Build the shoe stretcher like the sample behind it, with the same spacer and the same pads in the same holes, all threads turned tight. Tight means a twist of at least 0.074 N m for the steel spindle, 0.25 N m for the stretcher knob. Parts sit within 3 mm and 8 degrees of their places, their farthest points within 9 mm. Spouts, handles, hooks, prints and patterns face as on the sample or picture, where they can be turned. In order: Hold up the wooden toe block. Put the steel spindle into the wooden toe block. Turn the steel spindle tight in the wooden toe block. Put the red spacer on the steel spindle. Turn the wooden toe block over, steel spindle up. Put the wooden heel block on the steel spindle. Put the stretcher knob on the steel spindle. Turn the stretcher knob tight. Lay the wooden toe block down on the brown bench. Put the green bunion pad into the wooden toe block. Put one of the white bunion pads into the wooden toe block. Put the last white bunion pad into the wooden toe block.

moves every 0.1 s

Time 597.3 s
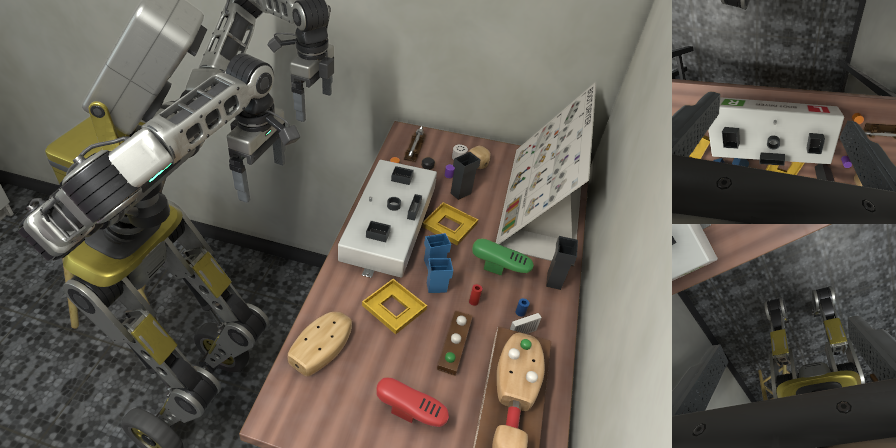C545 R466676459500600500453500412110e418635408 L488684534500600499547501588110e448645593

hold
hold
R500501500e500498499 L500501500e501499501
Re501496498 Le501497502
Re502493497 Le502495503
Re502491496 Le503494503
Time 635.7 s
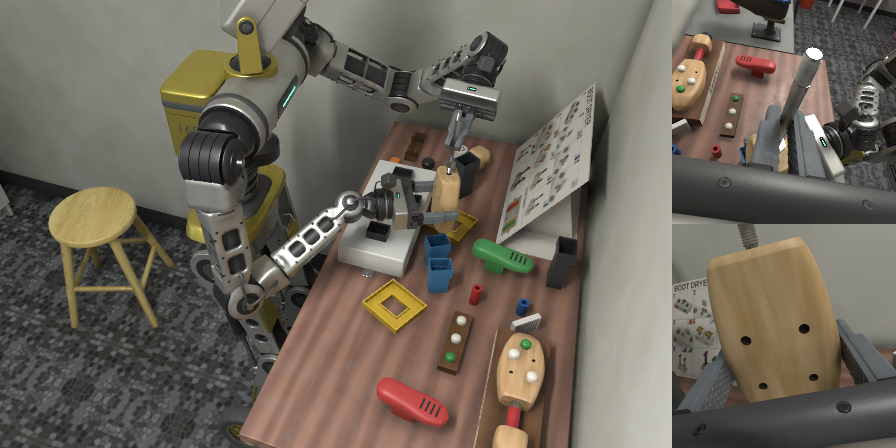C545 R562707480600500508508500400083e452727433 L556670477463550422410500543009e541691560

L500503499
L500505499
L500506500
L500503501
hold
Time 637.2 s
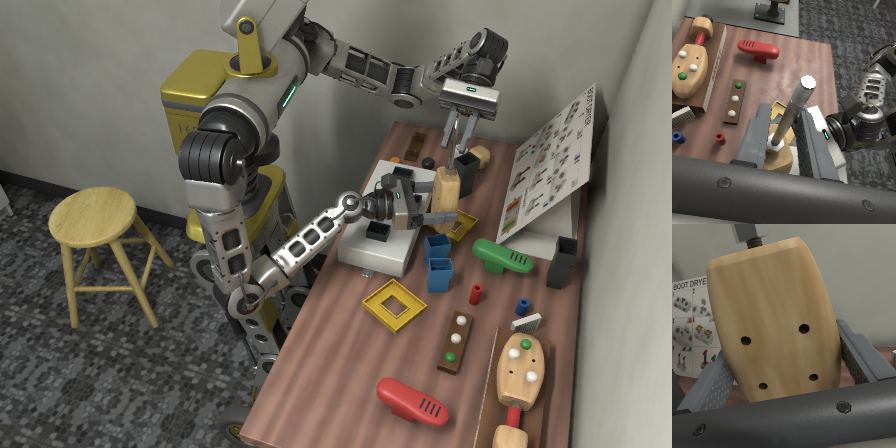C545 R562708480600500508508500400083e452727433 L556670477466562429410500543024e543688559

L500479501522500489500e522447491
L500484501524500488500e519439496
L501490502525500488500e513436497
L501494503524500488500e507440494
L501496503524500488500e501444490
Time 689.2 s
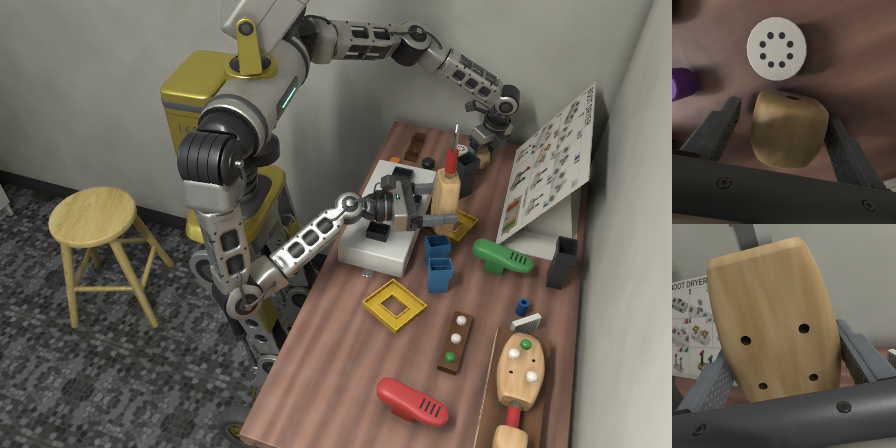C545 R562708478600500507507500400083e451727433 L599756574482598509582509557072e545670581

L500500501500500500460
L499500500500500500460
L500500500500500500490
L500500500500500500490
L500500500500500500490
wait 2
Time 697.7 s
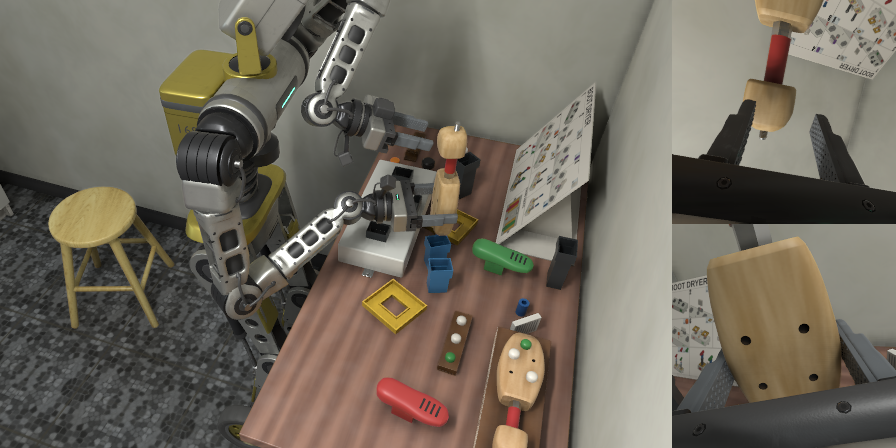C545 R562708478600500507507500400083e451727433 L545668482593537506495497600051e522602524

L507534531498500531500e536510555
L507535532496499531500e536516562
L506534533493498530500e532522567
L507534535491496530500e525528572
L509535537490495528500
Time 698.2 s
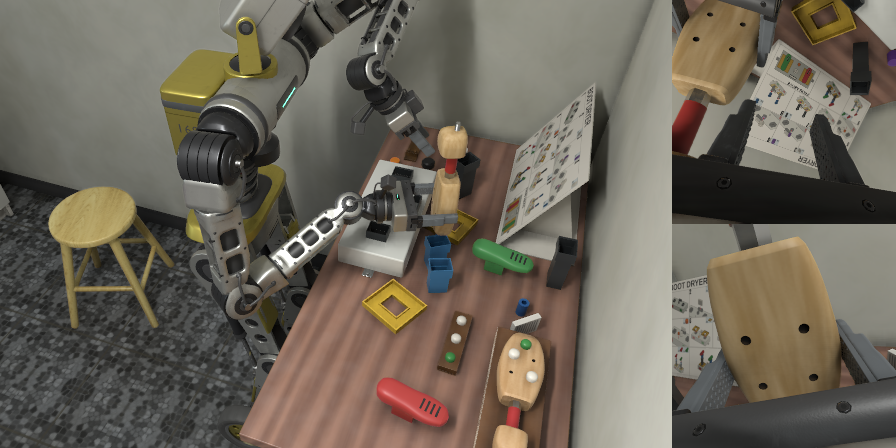C545 R562708478600500507507500400083e451727433 L549687500557582500491506599051e539611559

L510534538490493524500
L510532539491491521500
L510531539492491518500
L511531539494491515500
L511530540496491513500e483526541
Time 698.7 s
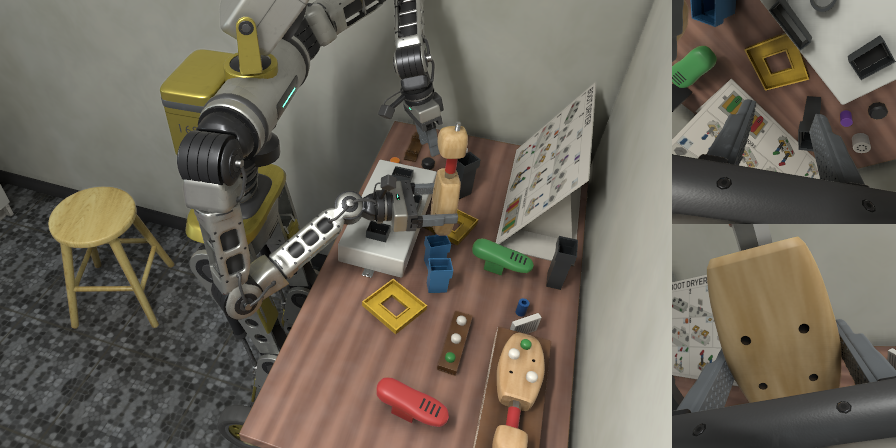C545 R562708479600500507507500400083e451727433 L555705522525596493471515595051e537632593

L510530541498491511500
L510529541499492509500
L510529542500492508500e480527529
L509528542501493508500
L508527543502494507500
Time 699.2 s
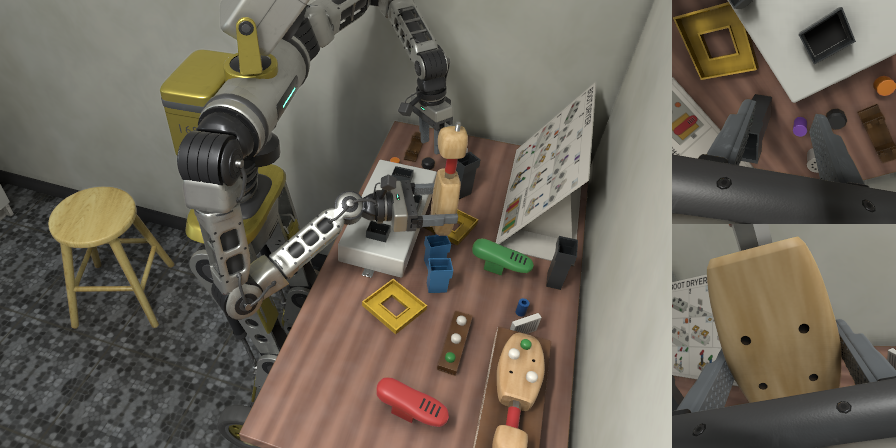C545 R562708479600500507507500400083e451727433 L560721545509599494456510589051e526645610

L508526544503494506500e483518516
L507526545503495505500
L506526544503495504500
L505531538503496503500
L504535530502497503500
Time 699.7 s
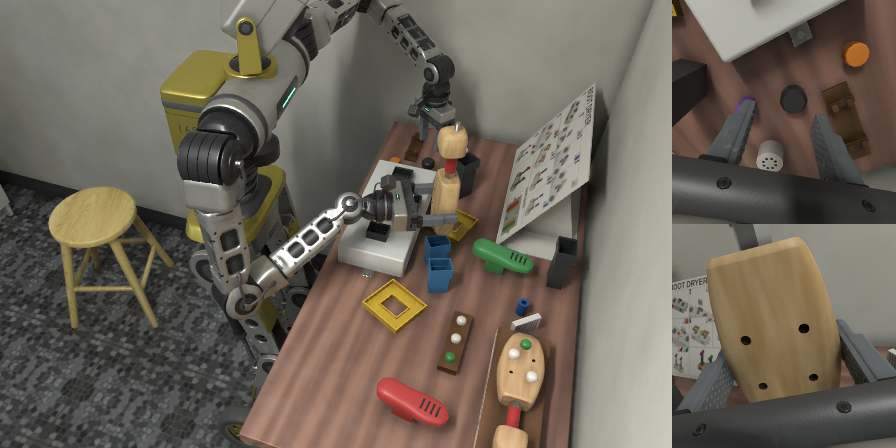C545 R562708478600500507507500400083e451727433 L563737567501600499448501585051e518653617

L503533518
L501527506
L500516500
hold
hold
hold
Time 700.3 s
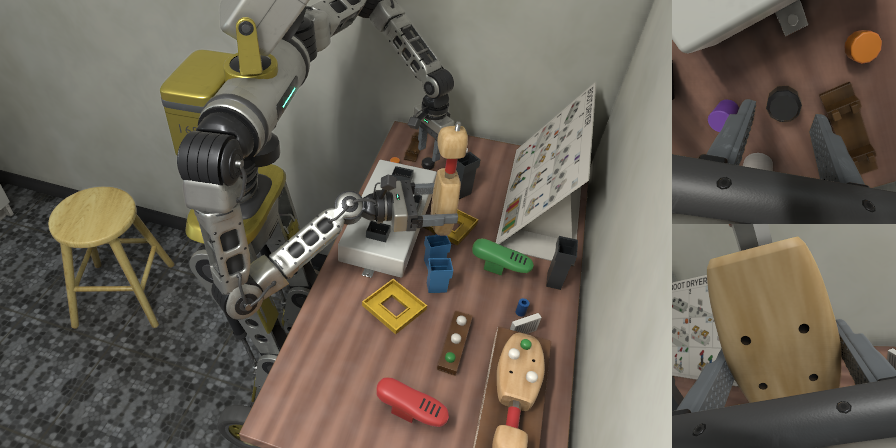C545 R562708478600500507507500400083e451727433 L564747570500600499447500585051e520655615

hold
hold
hold
L500499499
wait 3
L500511501
L500521501
L500524501501501500500
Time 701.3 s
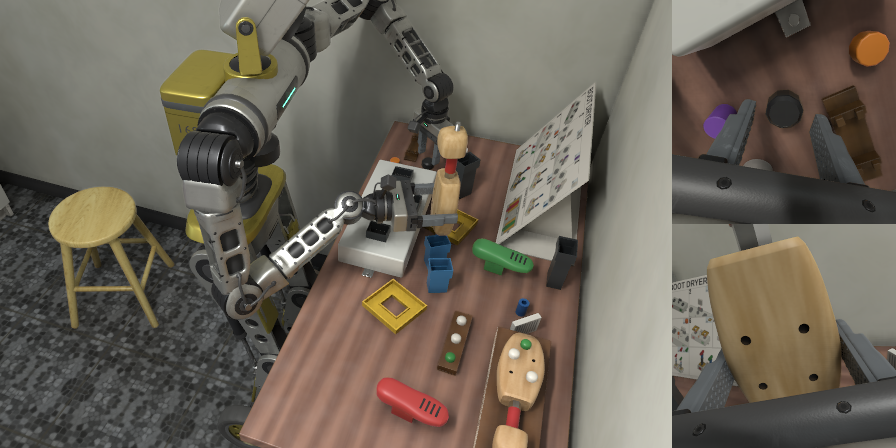C545 R562708478600500507507500400083e451727434 L564751570500600499447500585051e522656614

L500521501e505511495
L499513500500500500500e502508498
hold
hold
L500499500500500500460
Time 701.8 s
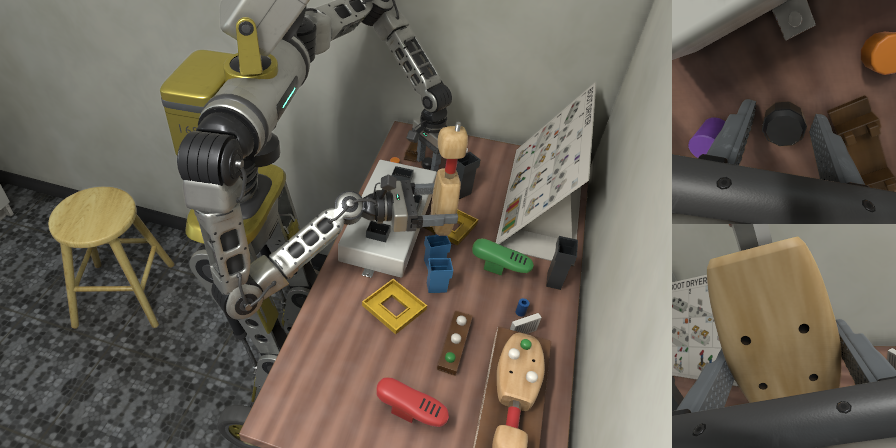C545 R562708478600500507507500400083e451727434 L564757570500600500447500585051e524659612

L500500501500500500460
L500500501500500500464
L500500500
hold
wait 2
L500486500
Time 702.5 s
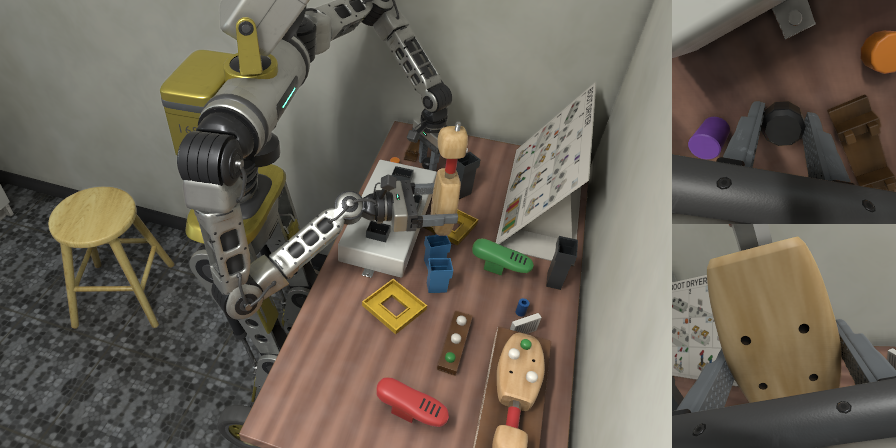C545 R562708478600500507507500400083e451727433 L564757570500600500447500585035e524659612

L500471498
L499461490500498500500
L499457479500497500500
L499458470500496500500
L498460466500495500500
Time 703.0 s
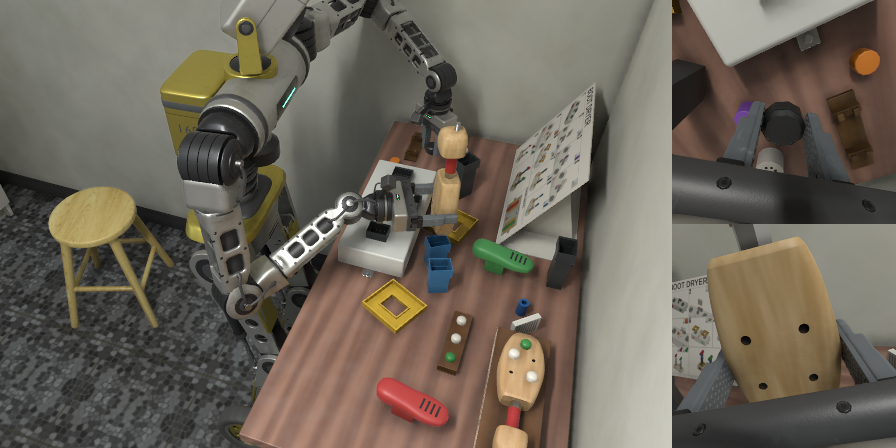C545 R562708478600500507507500400083e451727434 L564737562500600500444500583035e521655614

L498461464500495500500e516486486
L497462463500495501500
L497462464500494501500
L498461464500494500500
L498461464500495500500
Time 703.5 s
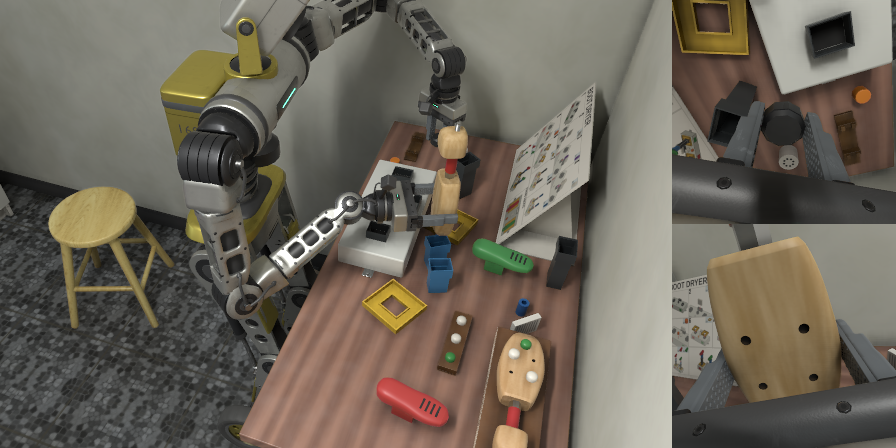C545 R562708479600500507507500400083e451727434 L563715542500600500435500576035e531647606

L498462464500495500500
L498462464499495500500
L498461463499495500500e515478472
L498461464500495500500e514476469
L498461464500495500500e512478468
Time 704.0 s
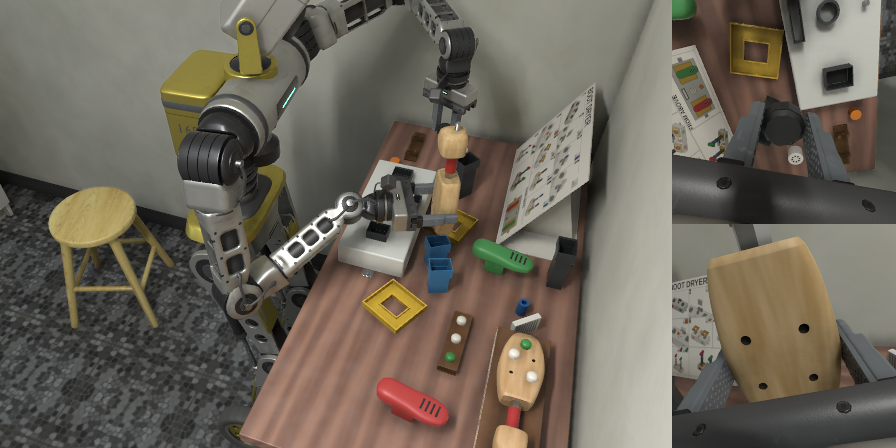C545 R562708478600500507507500400083e451727434 L562694522500600500428500570035e540636591

L498462464500494500500e510479468
L498461464500494500500e508479466
L498461464499495500500e505478465
L498462464499495500500
L498461464500495500500
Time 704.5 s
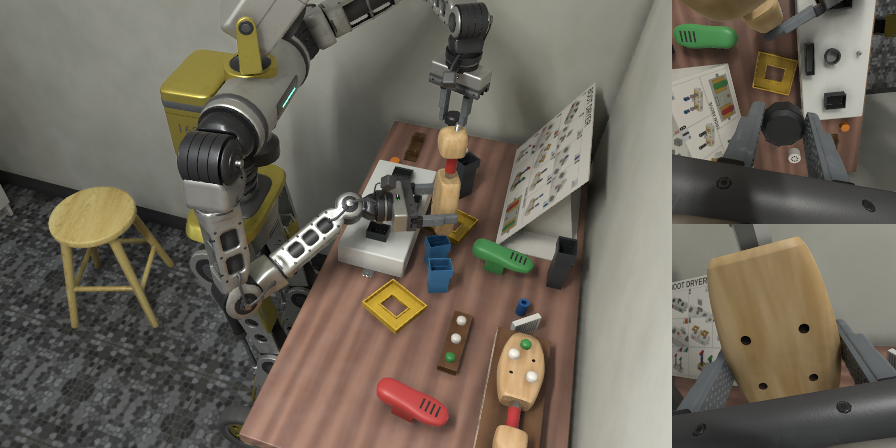C545 R562708478600500507507500400083e451727434 L561672502499600500421500562035e544624572

L498461464500495500500
L497462464500495500500
L497464465500495500500
L498472472500496500500
L499482480499497500500
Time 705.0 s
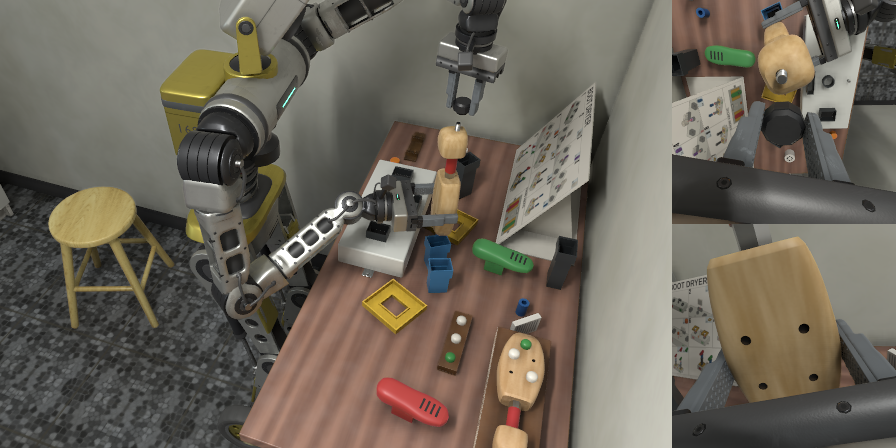C545 R562708478600500507507500400083e451727434 L560653484499600500416499554035e541615551

L500491490
hold
hold
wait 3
L500501501
hold
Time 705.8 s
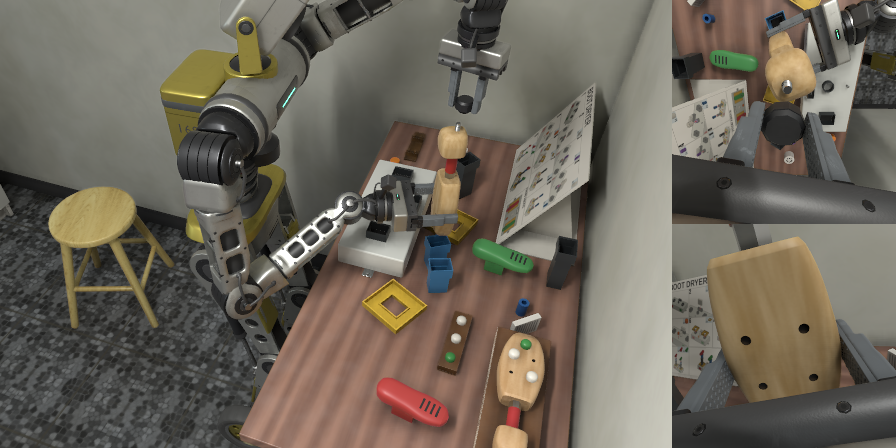C545 R562708478600500507507500400083e451727434 L560651481499600499415499553035e541615549

hold
hold
L494502492
L490505485e497497487
L492507487501500499500
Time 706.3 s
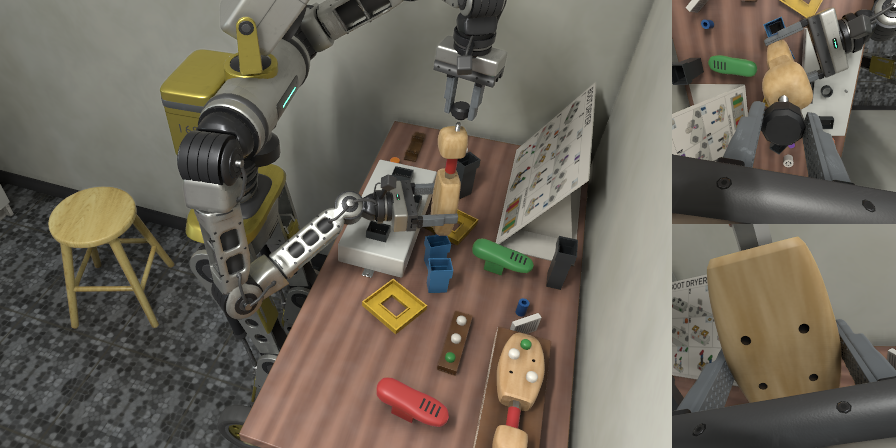C545 R562708478600500507507500400083e451727434 L557653477499600500415499553035e540614546

L497506496
L499507500
L500508501
L500505500
hold
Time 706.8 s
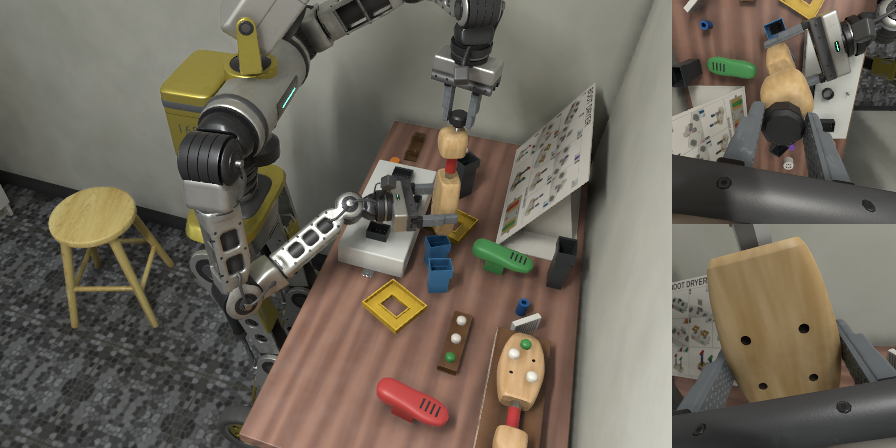C545 R562708478600500507507500400083e451727434 L557656477499600500415499553035e541615546

hold
L499503500
L499507500
hold
hold
hold
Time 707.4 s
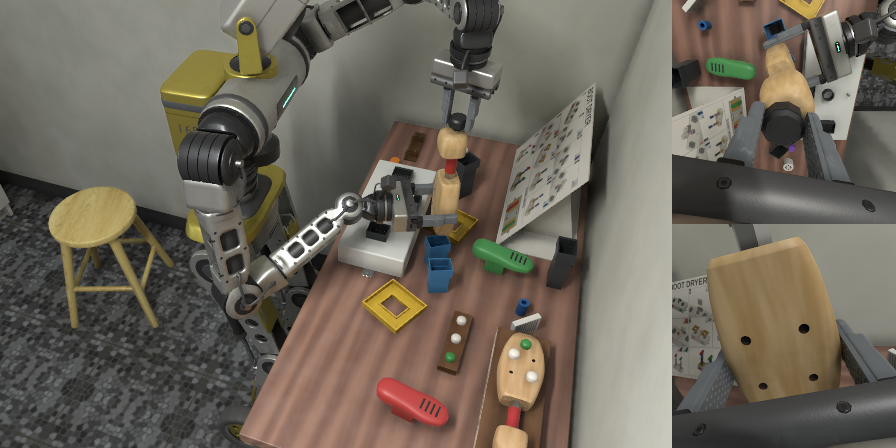C545 R562708478600500507507500400083e451727434 L557657477499600500415499553035e541616546

L500500501500523500500
L499501501499546500500
L499501501499554500500e505508501
L499500501500554500500
L499500501500554500500
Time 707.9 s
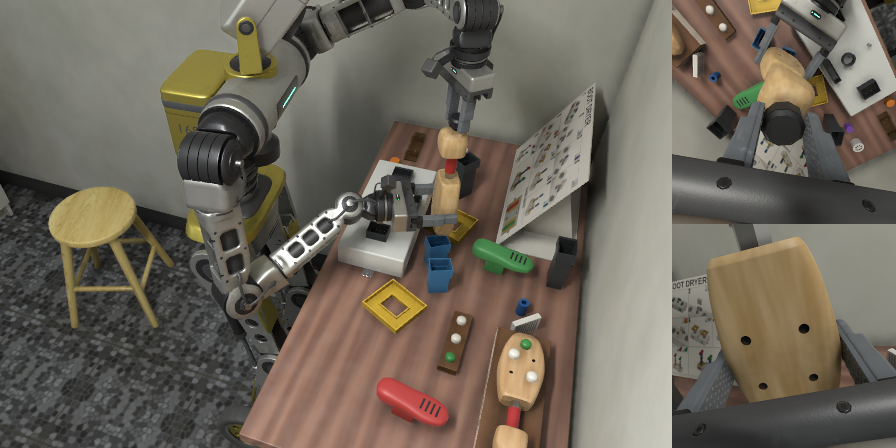C545 R562708478600501507507500400083e451727434 L557657477499600500474500597035e543620546

L500501501499555501500
L500501501499555501500e503507500
L500500501499555500500e499498502
L499500501499555500500
L500500501500554501500e501502500
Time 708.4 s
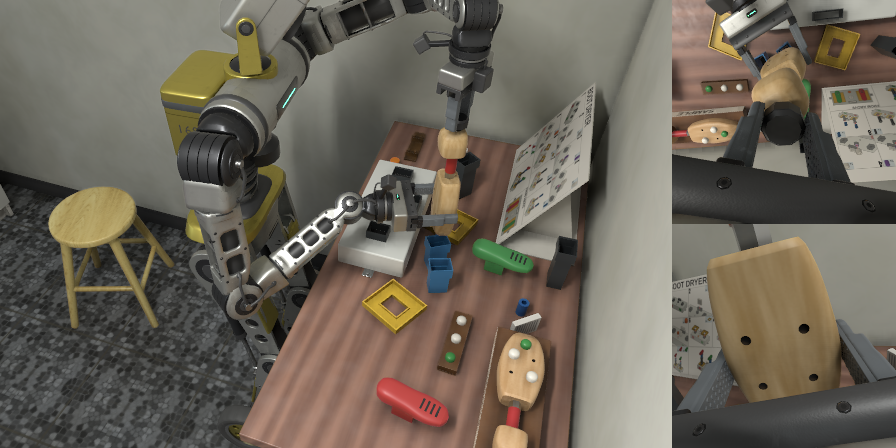C545 R562708478600501507507500400083e451727433 L557657478500600500570500571035e545622547

L501501500500554501500e499498500
L500500500500555501500
L500501500500555501500e502504498
L500501500500555501500e499498500
L500500500500555501500
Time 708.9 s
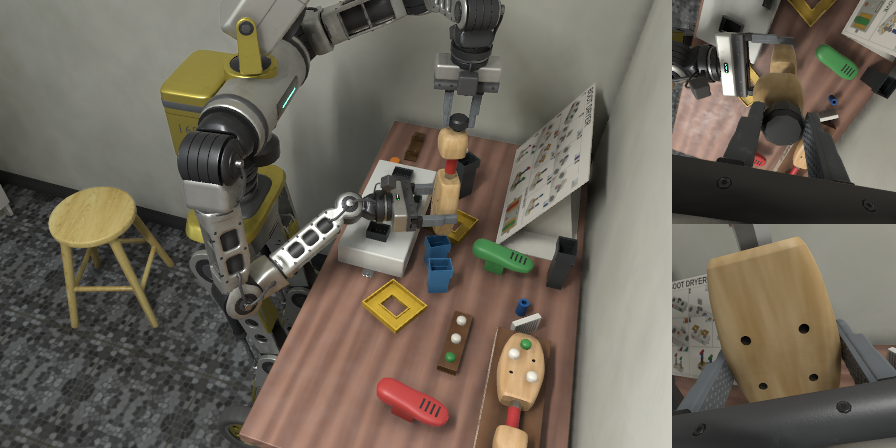C545 R562708478600501507507500400083e451727434 L558658478500600500597500477035e545622547

L500500500500555501500e501503499
L501501500500554501500e499498499
L500501499500554501500
L499500499500555500500e500500498
L500501499500555500500e499497498
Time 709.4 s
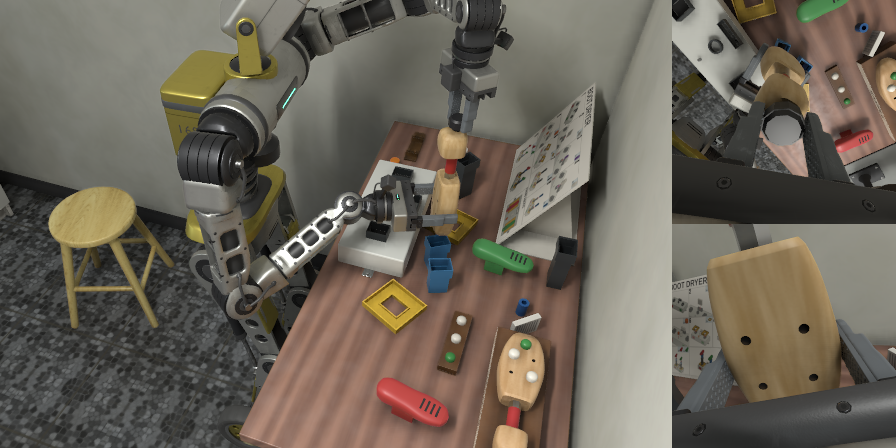C545 R562708478600501507507500400083e451727434 L558658478500600499530499405035e545623546

L499501499500555501500
L499501499501554500500e500501497
L499501499500554500500e499497499
L499500500500555500500
L499501500500555500500e502505499
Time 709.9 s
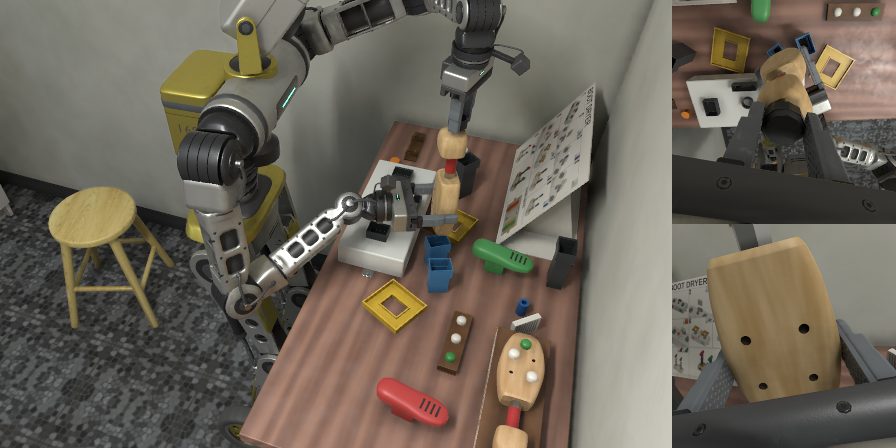C545 R562708478600500507507500400083e451727434 L558658477499600499434499425035e545623545

L499501500500551500500
L499500500500532500500
hold
hold
hold
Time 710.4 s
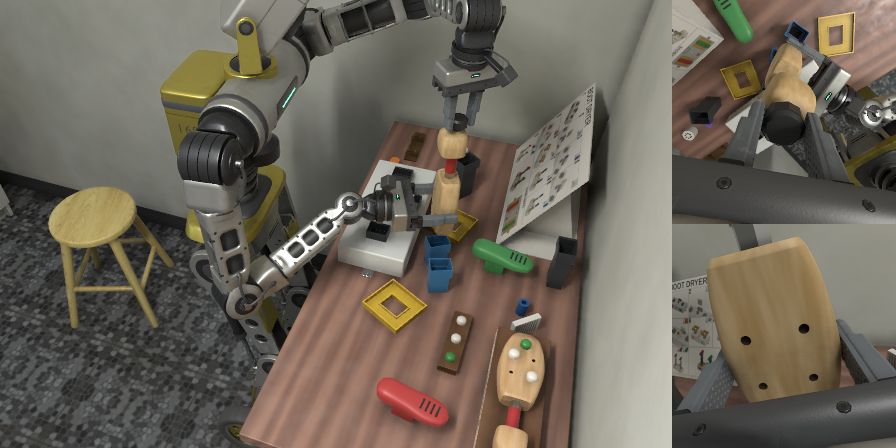C545 R562708478600500507507500400083e451727434 L557658477499600499406499465035e546625545

L500501500501500500511
hold
hold
hold
L499499500500488500500
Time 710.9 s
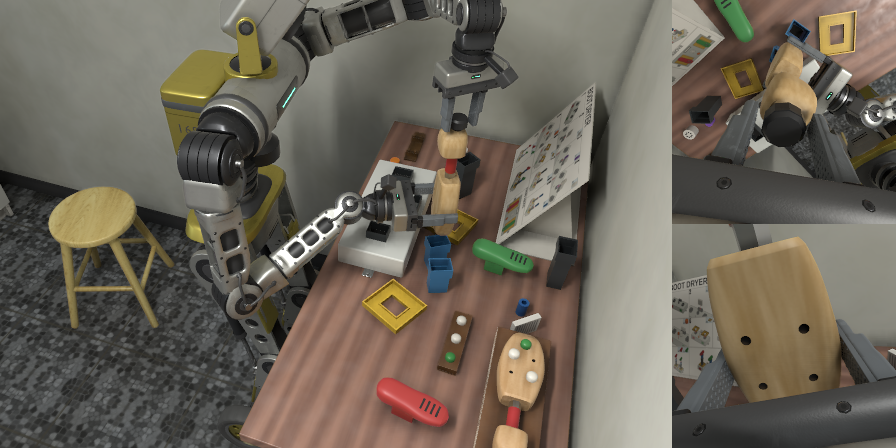C545 R562708478600500507507500400083e451727434 L558658477499600500407499463046e546625545

L500499500500465500500
L500500501500449500500e497492503
L500500501500445500500
L500499502501444499500e496491503
L500500502501444500500
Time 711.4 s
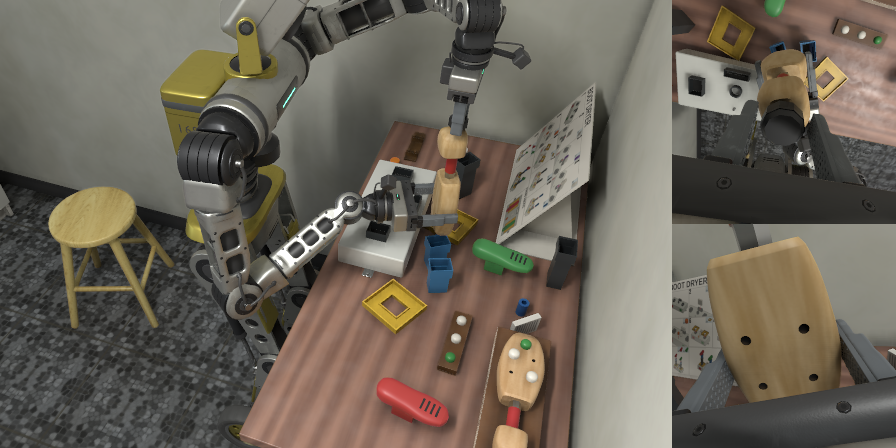C545 R562708478600500507507500400083e451727434 L558658477499600500477500403046e544621546

L500500501500444500500e495490503
L500500501500444500500
L499499501500445500500
L499500501501445500500e494489501
L499500501501444500500
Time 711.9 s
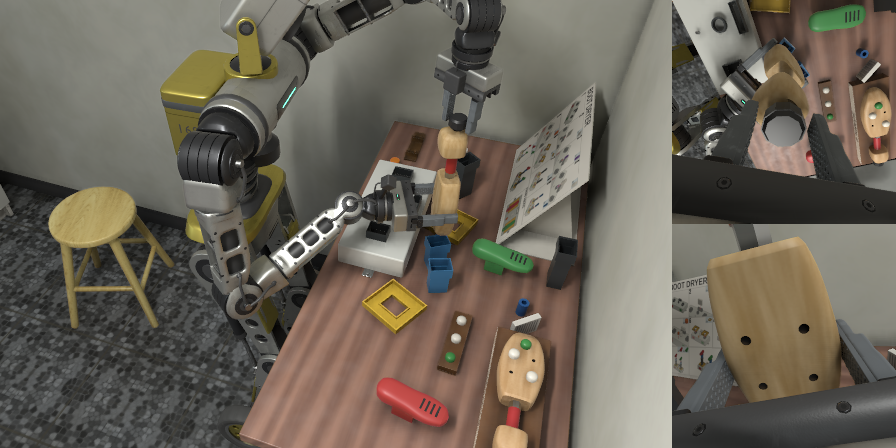C545 R562708478600500507507500400083e451727433 L558658478499600500573501432046e542616547

L498499500500444500500
L499500500500444500500e493489500
L499500500501444500500
L499499499501444500500e491488498
L499499499500445500500
